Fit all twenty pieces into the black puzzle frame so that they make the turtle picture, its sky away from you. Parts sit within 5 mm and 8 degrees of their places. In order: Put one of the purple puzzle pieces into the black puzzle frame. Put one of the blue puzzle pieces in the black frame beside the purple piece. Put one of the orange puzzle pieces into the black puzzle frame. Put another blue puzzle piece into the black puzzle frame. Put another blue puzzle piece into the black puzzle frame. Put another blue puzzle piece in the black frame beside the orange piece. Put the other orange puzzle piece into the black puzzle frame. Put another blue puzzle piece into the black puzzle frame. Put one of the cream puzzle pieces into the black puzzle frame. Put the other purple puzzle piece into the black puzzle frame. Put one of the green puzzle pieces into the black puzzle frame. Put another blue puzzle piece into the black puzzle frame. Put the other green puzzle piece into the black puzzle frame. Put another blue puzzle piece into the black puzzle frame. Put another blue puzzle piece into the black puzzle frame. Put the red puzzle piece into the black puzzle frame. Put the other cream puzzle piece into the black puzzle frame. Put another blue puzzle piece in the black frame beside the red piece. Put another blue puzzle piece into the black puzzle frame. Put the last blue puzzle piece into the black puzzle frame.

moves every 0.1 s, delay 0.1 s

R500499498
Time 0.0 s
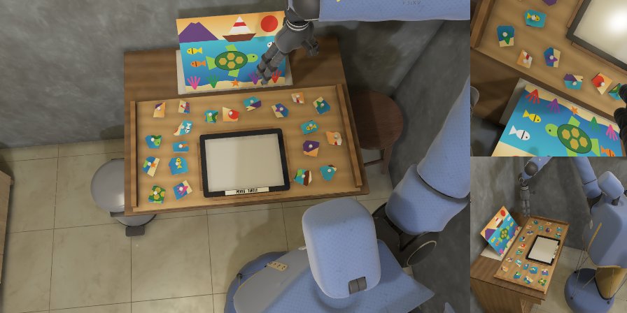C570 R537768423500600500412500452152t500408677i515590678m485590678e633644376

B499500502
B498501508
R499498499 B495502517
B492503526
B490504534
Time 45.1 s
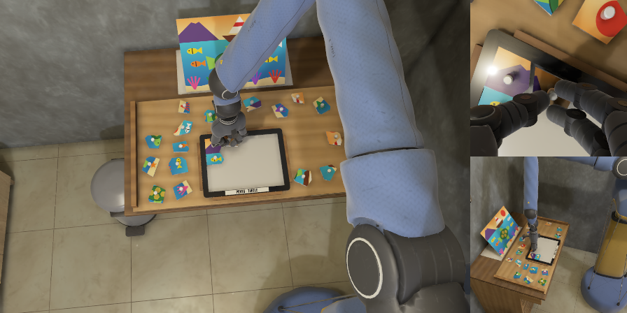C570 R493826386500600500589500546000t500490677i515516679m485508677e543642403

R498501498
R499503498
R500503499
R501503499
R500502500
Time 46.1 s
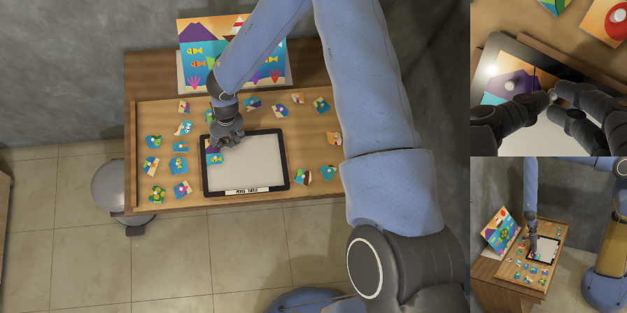C570 R491829386500600500588500547000t500490677i515516679m485508677e541646403

hold
R501499499500498500500t500502499i500495498
Rt500501500i500498500
R501499499500498500500t500499500i500501500m500501500
Rt500498500i500502500m500503500
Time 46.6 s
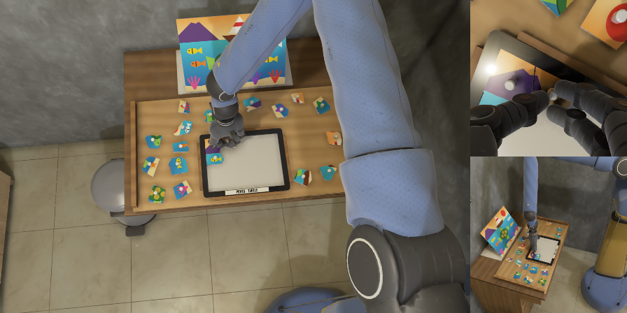C570 R491829386500600500587500549001t500489677i515516679m485508677e541646403

R501498499t500497500i500504500m500504500
R501496500t500496500i500505500m500505500
R501490500t500489500i500509500m500510501
R500485498500501500500i500505500m500509501
R495482492500505500500i500500499m500507501
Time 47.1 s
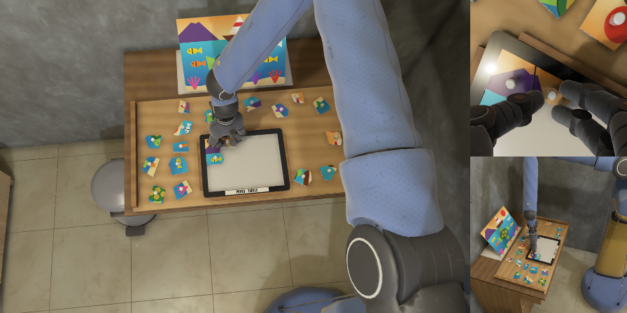C570 R491826386500600500587500549019t500479677i515524679m485518678e542643403

R488483484500511500500
R476488472500521500500m500502500
R465492460500530500500i500499500
R458496452500535500500
R456498450500537500500
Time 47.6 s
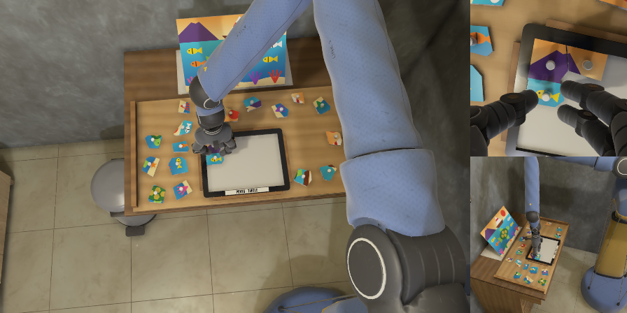C570 R477821370500600500599500511023t500477677i515522678m485522678e540650404

R456499449500537500500
R458498451500536499500
R462498457500532499500
R468500464500527500500
R478505474500519500500
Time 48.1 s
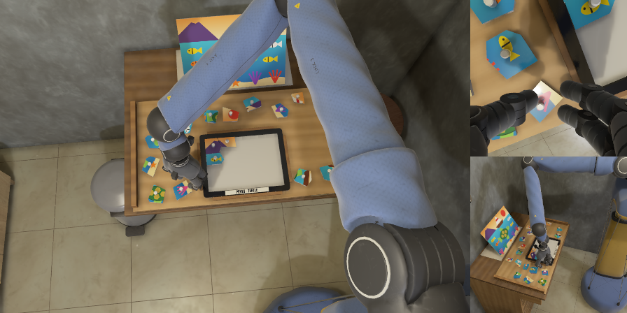C570 R456821348500600500588500453023t500477677i515522678m485522678e529674401

R488509484500512500500e486520494
R495507493501506500500
hold
R502499499
hold
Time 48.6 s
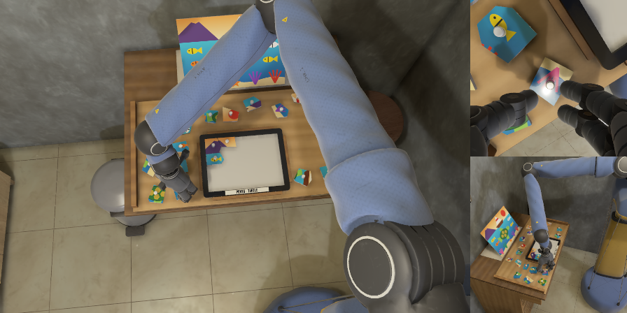C570 R452824343500600500582500443023t500477677i515522678m485522678e524680399

hold
hold
R501505500t500506500i500495500m500495500
R502511502
R503513502t500506500i500495500m500495500
R502511501t500506500i500495500m500495500
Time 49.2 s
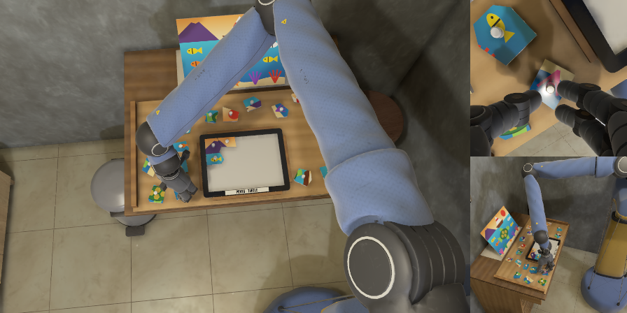C570 R453828344501600500582500443013t500482677i515518678m485517678e524681399

R501506499t500506500i500495500m500495500
Rt500506500i500495500m500495500
R501499499i500498500m500495500
R501499499t500501499i500500499m500495500
Rt500500499i500500499m500495500
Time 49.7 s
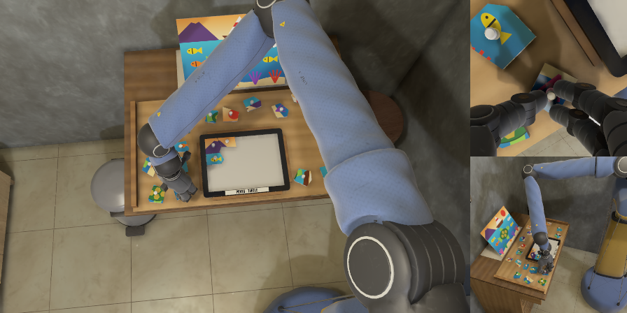C570 R453830344500600500582500443003t500487678i515515679m485510678e524682399

Rt500505498i500495499m500499499
Rt500507498i500494499m500499499
Rt500506498
R501497499i500494498
R501492499
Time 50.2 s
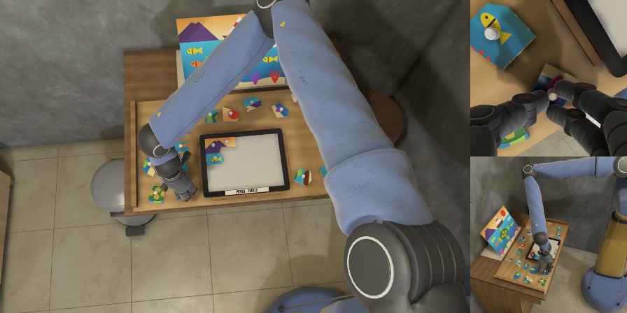C570 R453830344500600500582500443000t500489677i515515679m485508677e524682399

R501486499500501500500
R504481500500507500500
R508479501500514500500
R514483504500526500500
R520489505499537500500
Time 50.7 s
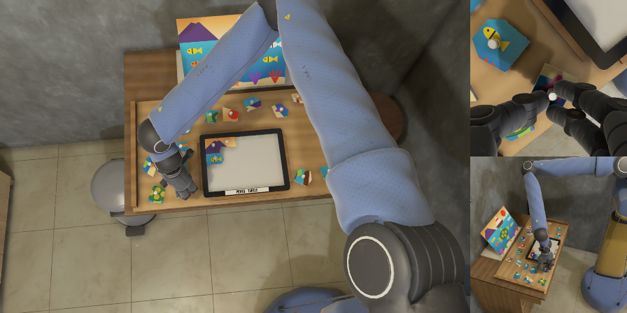C570 R455822345500600501569500428000t500489677i515515679m485508677e527676401

R523495506499544500500
R524497507500546500500
R524499507500547500500
R524499507499547500500
R523498507499548500500
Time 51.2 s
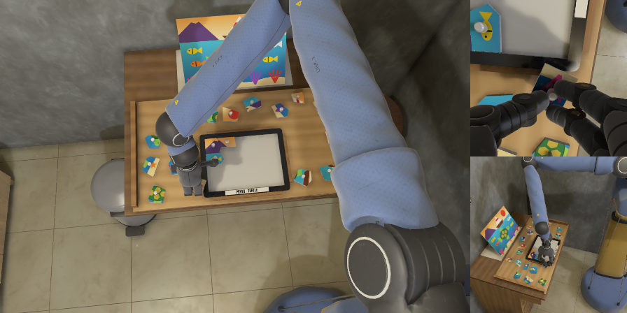C570 R467821349500600500494500400000t500489677i515515679m485508677e533666403

R523498507499547500500
R524498506500546500500
R524499506500546499500
R520499506499541499500
R517499504499535500500
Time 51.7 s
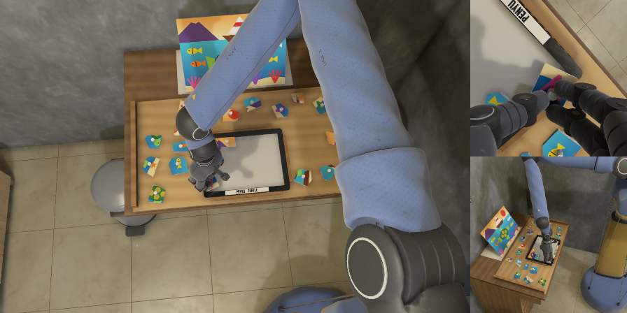C570 R478821353500600500423500437000t500489677i515515679m485508677e537657403

R513502503500524500500
R508506502500514500500
R504510500500507500500
R502512499
R501508499
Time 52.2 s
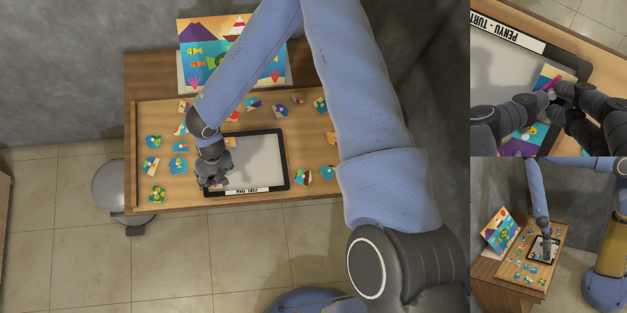C570 R482825354500600500409500458000t500489677i515515679m485508677e537658403

hold
Rt500503499
hold
hold
R502499498500498500500
R502499497500496500500
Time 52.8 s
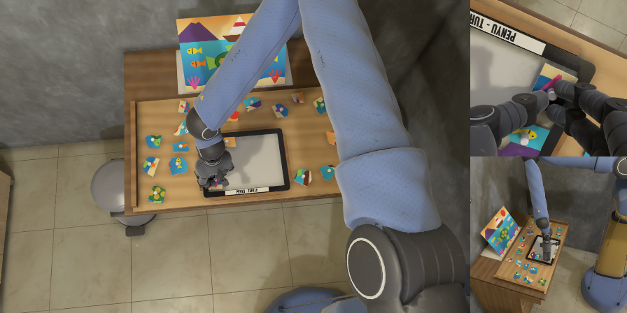C570 R482826354500600500410500457000t500489677i515515679m485508677e537659403

R502501497
R501503498
R501503499i500493497
R500502499
R499501498
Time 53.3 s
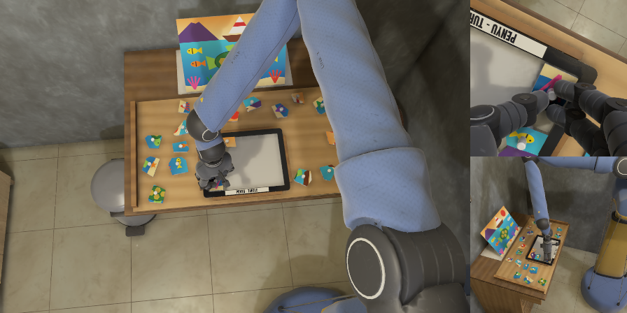C570 R482828353500600500411500455000t500489677i515514679m485508677e536660403

R499501496
R500500497
R501500499
R501500499
hold
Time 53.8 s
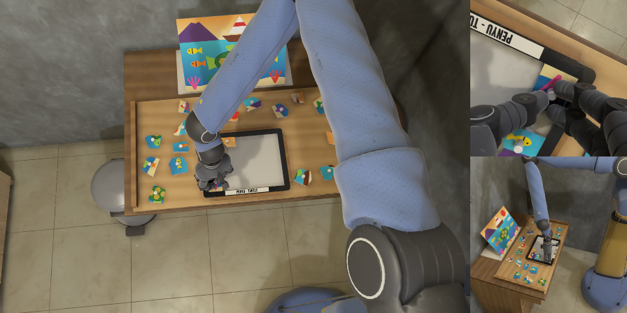C570 R482829353500600500411500455000t500489677i515514678m485508677e536662403

hold
hold
R501498499500498500500t500502499i500497499
R501498499500497500500t500501500i500499500
Rt500498500i500501500m500502500
Rt500497500i500503500m500503500
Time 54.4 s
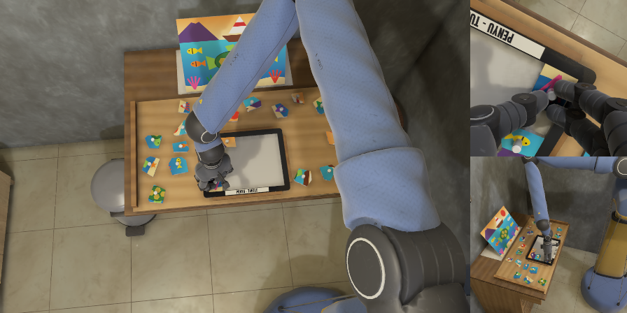C570 R482829352500600500412500452002t500488677i515515679m485508677e536662403

R501498499t500496500i500504500m500505500
R501496499t500491499i500508499m500509500
R501490499t500491500m500510501
R500485500i500503500m500508501
R496482505t500497500
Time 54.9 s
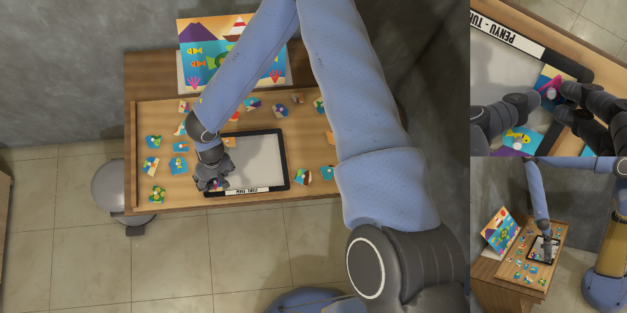C570 R481826353500600500412500452021t500478677i515523678m485519678e536659403

R490483511i500499500m500503500
R481487521500501500500
R473492530500502500500m500501500
R468496536500502500500
R466498538500502500500
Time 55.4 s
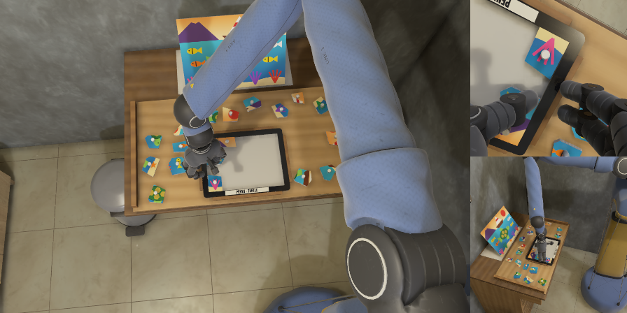C570 R470821365500600500411500454023t500477677i515522678m485522678e537657403

R467498538501502500500
R467498537501502501500
R471498532
R476499527501501501500
R484504519501501500500
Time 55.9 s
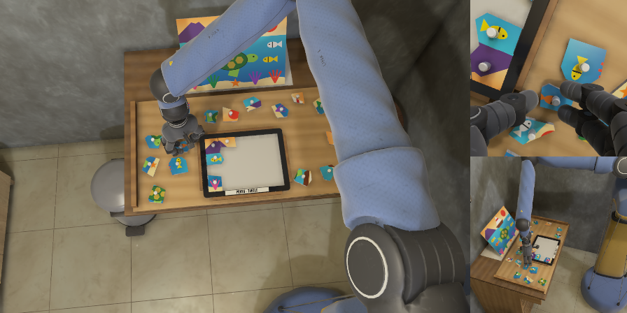C570 R454821383500600500410500457023t500477677i515522678m485522678e534662403

R490509511
R496507504
hold
hold
hold
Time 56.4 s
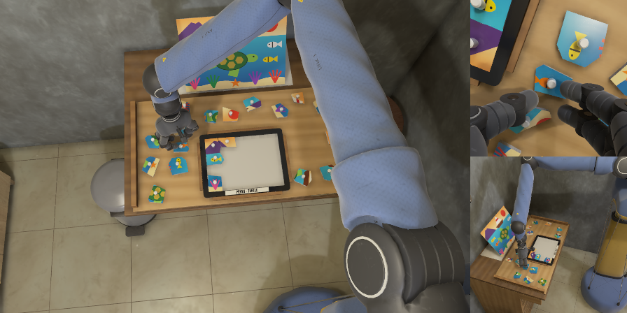C570 R452824386501600500410500457023t500477677i515522678m485522678e533666403

hold
hold
R501505498t500505500i500495500m500495500
R501511496
R502514495t500505500i500495500m500495500
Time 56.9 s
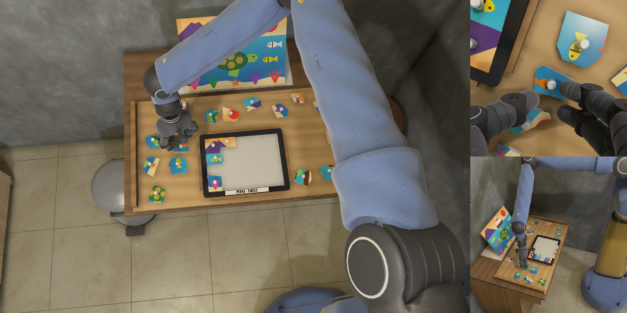C570 R452827385501600500410501457016t500480677i515519678m485519678e532668402

R502511497t500505500i500495500m500495500
R501506499t500505500i500495500m500495500
R501502499500501501500t500505500i500495500m500495500
Rt500505500i500495500m500495500
Rt500500499i500499500m500495500
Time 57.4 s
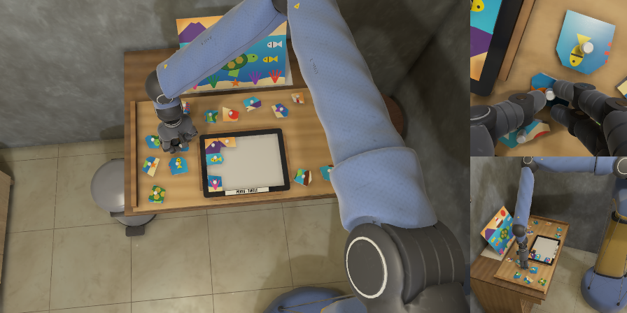C570 R452830385500600500409500458004t500486677i515514679m485512678e531670402

Rt500499500m500495500
Rt500504498i500496498m500499499
Rt500506498m500499498
Rt500506498m500500499
R501497499i500496499
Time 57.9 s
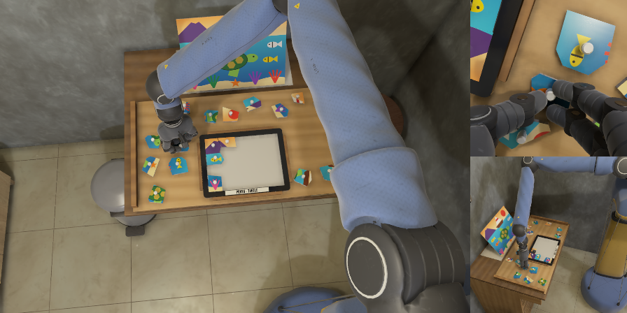C570 R452830385500600500409500458001t500487676i515514678m485508677e531670402

R501492499
R502486499i500495498
R507480495500501500500
R515478490500502500500
R528482481500505500500
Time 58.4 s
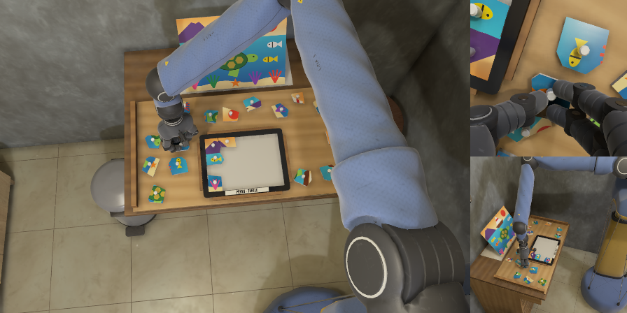C570 R454824383500600500409500459001t500488676i515514678m485508677e534663403

R539489473500507500500
R545494468500508500500e511482502
R546497468499508500500
R541498471499507500500
R536500476499506499500
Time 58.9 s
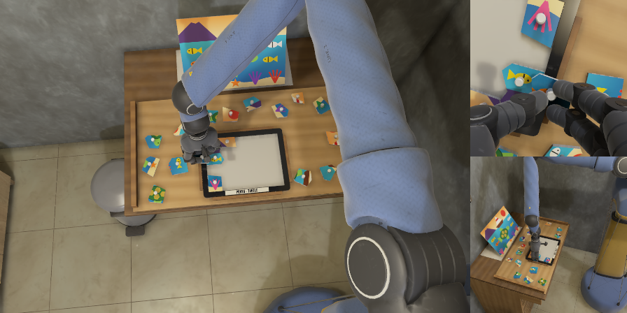C570 R475821369500600501404500472001t500488676i515514678m485508677e539653404

R524502483499504499500
R515506490499503500500
R507510495
R503512498
R501507499
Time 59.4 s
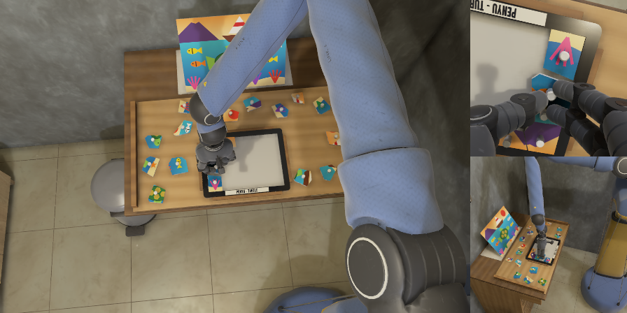C570 R482825364500600500403500476001t500488676i515514678m485508677e539653404

R501502499
hold
hold
R502499499500501500500
R502501498500502500500
R502502498501502500500
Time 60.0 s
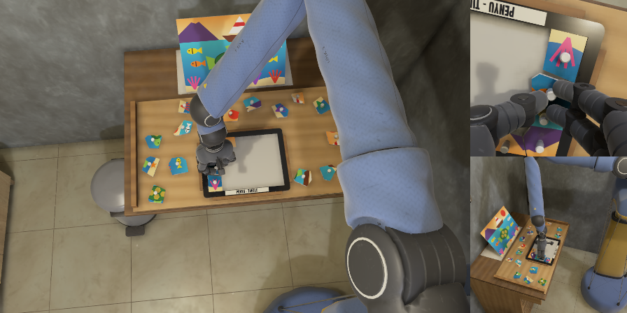C570 R483826364500600500403500477001t500488676i515514678m485508677e539654404

R501503499
R500503499
R500503499500500500500
R500501499
R499500499
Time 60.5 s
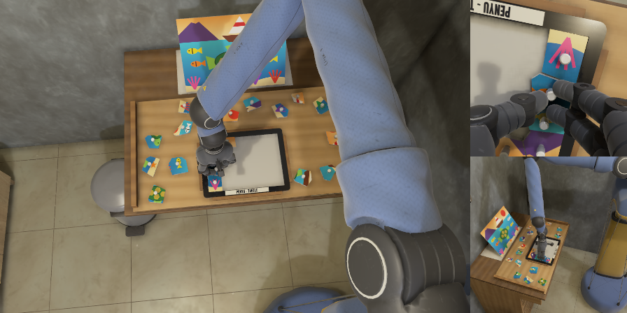C570 R482829363500600500402500478001t500488676i515514678m485508677e538656404

R499500499
R500501499
hold
hold
hold
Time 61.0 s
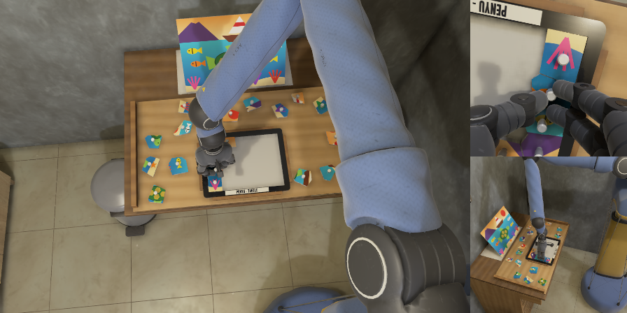C570 R482829363500600500402500478001t500488676i515514678m485508677e538657404

R501498499500499500500t500501500i500497499
R501498499500498500500t500499500i500499500
Rt500498500i500502500m500502500
Rt500497500i500503500m500503500
R501498499t500497500i500504500m500505500
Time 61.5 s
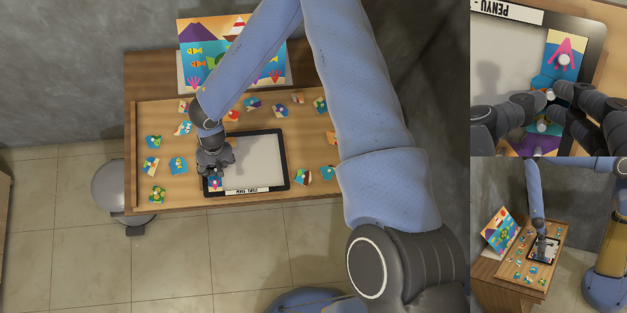C570 R482829363500600500403500477004t500486677i515515679m485509677e538657404

R501496499t500493500i500508500m500510501
R501490499t500493500i500506500m500510501
R502485501m500508501
R504482506t500497500i500501500
R508483513m500502500
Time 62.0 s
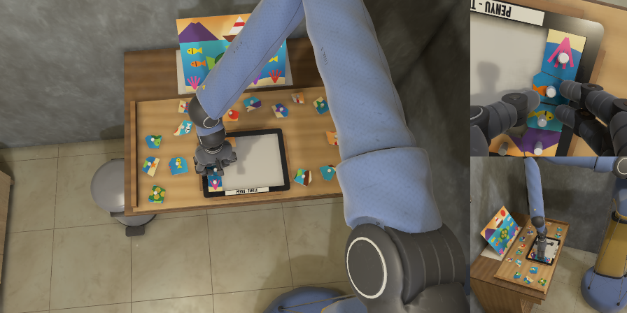C570 R482825364500600500403500477021t500478677i515522679m485520678e539653404

R514487527
R521491540500501500500
R524495548500502500500
R525497550
R525499550500501500500
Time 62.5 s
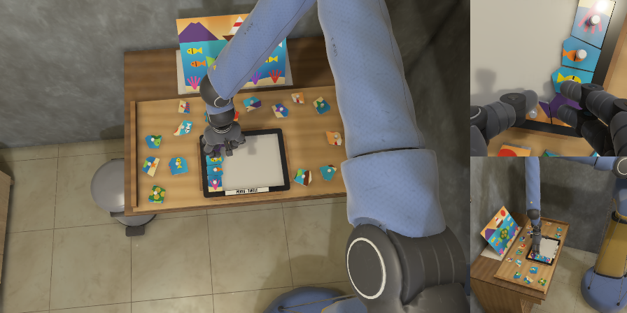C570 R491821382500600500402500478022t500477677i515522679m485521678e544639403

R525498550500501500500
R525498550500502501500e508491499
R526498550
R525498549500501500500
R525498549
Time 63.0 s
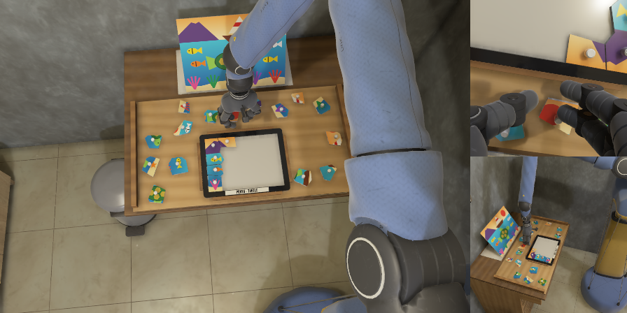C570 R504821408500600500402500480022t500477677i515522679m485521678e548632402

R521499542500501500500
R519500535
R513504524501501500500
R509509515501501500500
R503508506
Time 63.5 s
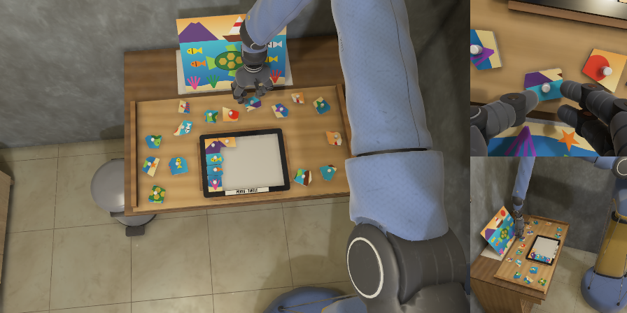C570 R513822427500600500402500482022t500477677i515522679m485521678e547633402

hold
hold
hold
hold
R501504497t500505500i500495500m500496500
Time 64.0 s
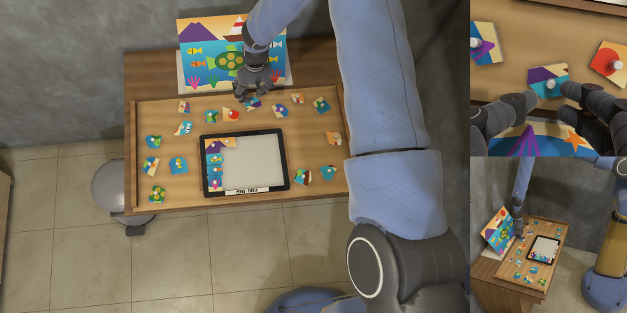C570 R513824428500600500402500482022t500477677i515522679m485521678e547634402

R501510496i500494500m500495500
R501513496t500505500i500494500m500495500
R501512497t500505500i500494500m500495500
Rt500505500i500494500m500495500
R501501498t500505500i500494500m500495500
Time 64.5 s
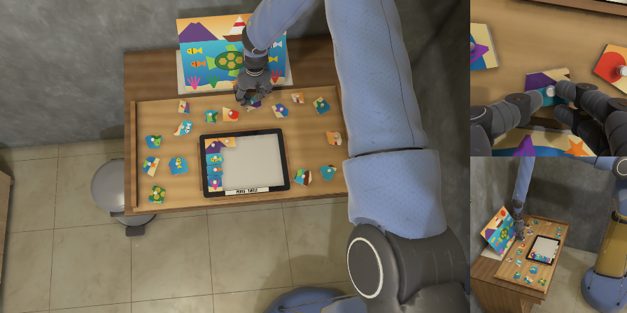C570 R513830427500600500402500482009t500484677i515515679m485515678e546639403

Rt500505500i500493499m500495500
Rt500500499i500499499m500495500
Rm500495500
Rt500505498i500495498m500499499
Rt500507498i500494498m500499499
